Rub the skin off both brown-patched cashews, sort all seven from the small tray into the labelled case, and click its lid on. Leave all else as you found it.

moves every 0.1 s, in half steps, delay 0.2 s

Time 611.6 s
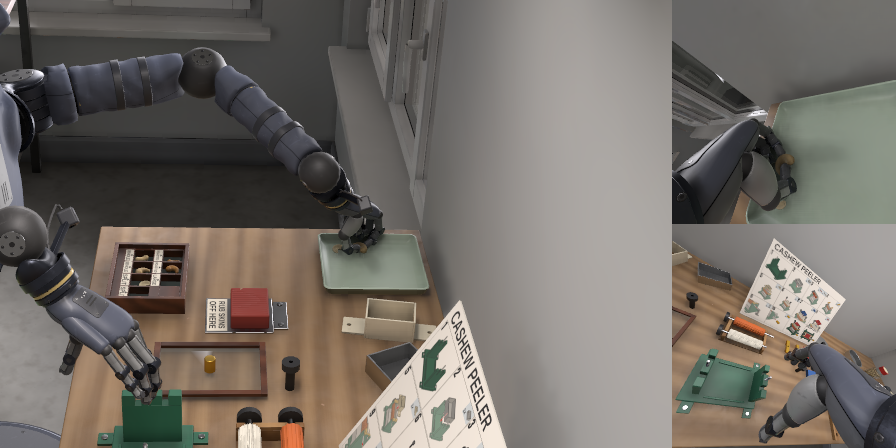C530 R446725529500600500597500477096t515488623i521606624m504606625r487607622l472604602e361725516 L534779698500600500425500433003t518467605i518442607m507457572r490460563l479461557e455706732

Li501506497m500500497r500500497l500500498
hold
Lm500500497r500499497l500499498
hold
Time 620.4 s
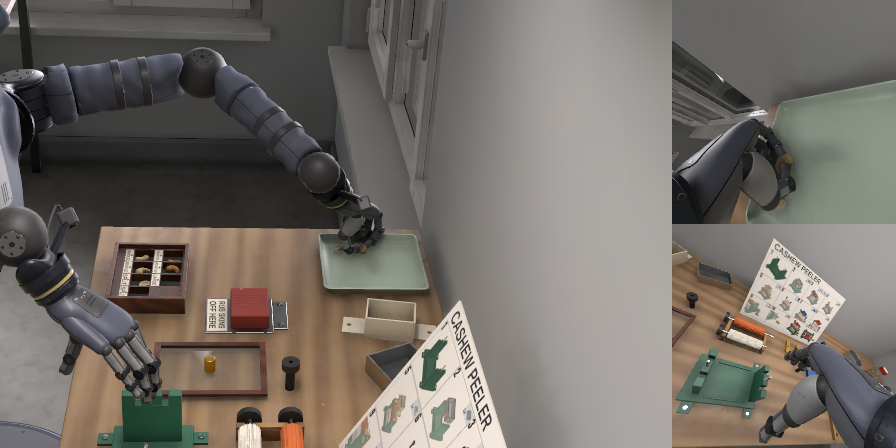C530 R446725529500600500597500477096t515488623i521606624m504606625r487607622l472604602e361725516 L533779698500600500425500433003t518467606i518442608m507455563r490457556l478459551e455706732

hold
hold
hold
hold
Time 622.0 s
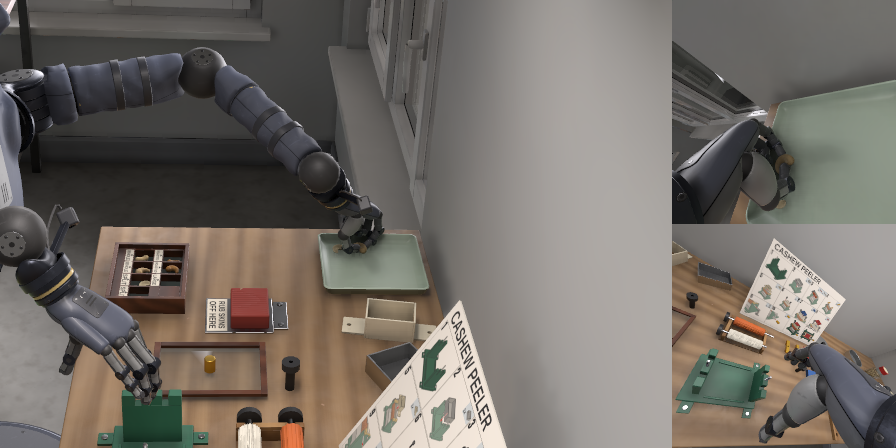C530 R446725529500600500597500477096t515488623i521606624m504606625r487607622l472604602e361725516 L533779698500600500425500433003t517466606i518442608m507455563r490457556l478459551e455706732

hold
hold
hold
hold
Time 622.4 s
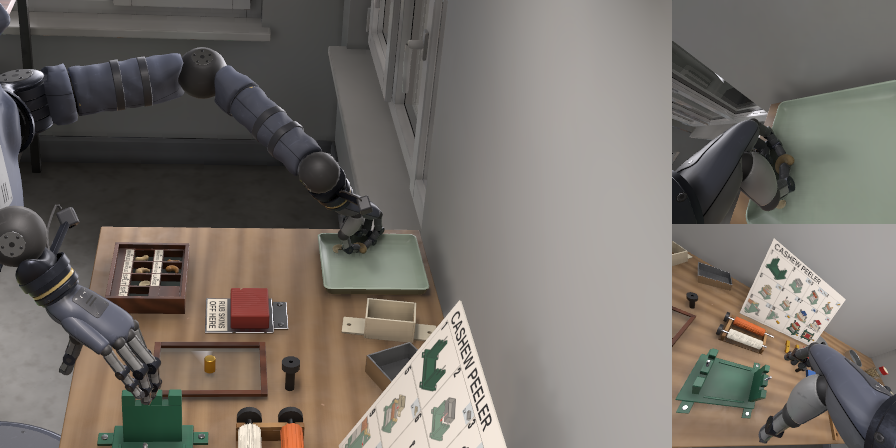C530 R446725529500600500597500477096t515488623i521606624m504606625r487607622l472604602e361725516 L533779698500600500425500433003t517466606i518442608m507455563r490457556l478459551e455706732

hold
hold
hold
hold
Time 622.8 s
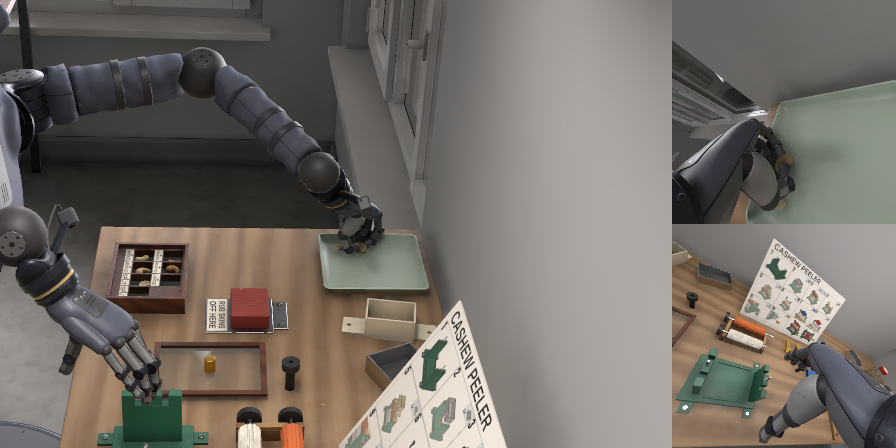C530 R446725529500600500597500477096t515488623i521606624m504606625r487607622l472604602e361725516 L533779698500600500425500433003t517466606i518442608m507455563r490457556l478459551e455706732

hold
hold
hold
hold
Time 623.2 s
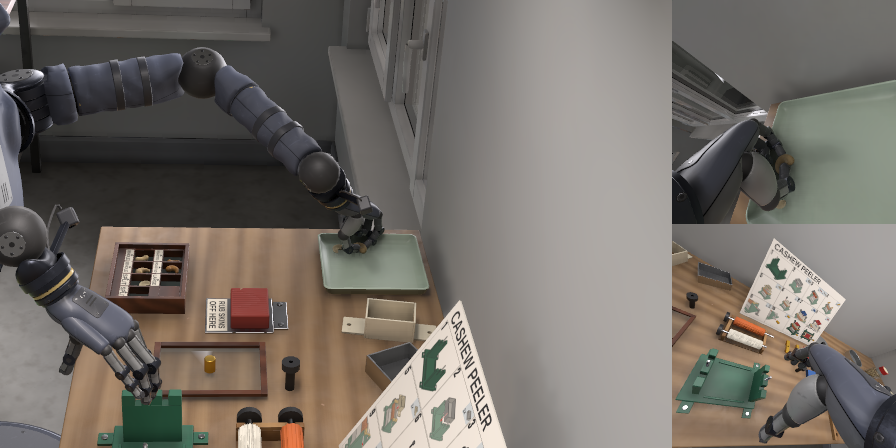C530 R446725529500600500597500477096t515488623i521606624m504606625r487607622l472604602e361725516 L533779698500600500425500433003t517466606i518442608m507455563r490457556l478459551e455706732

hold
hold
hold
hold
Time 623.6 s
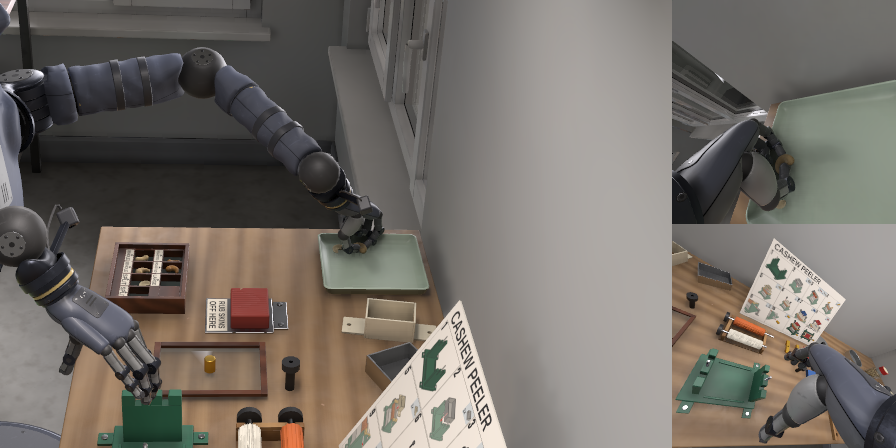C530 R446725529500600500597500477096t515488623i521606624m504606625r487607622l472604602e361725516 L533779698500600500425500433003t517466606i518442608m507455563r490457556l478459551e455706732

hold
hold
hold
hold
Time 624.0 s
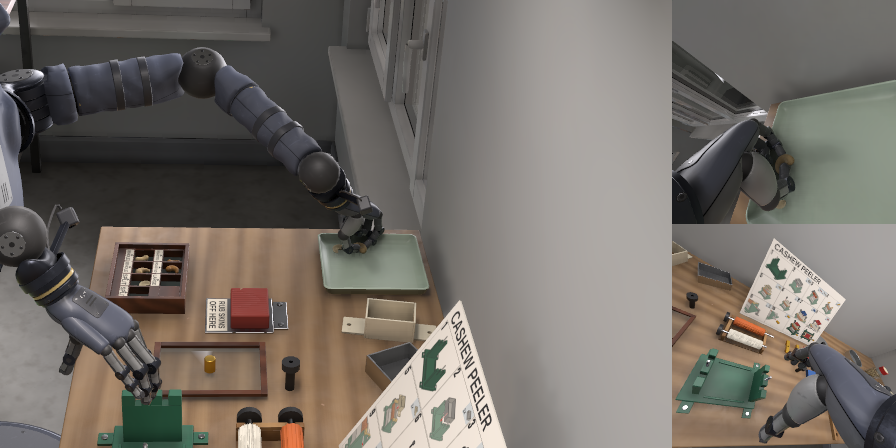C530 R446725529500600500597500477096t515488623i521606624m504606625r487607622l472604602e361725516 L533779698500600500425500433003t517466606i518442608m507455563r490457556l478459551e455706732

hold
hold
hold
hold
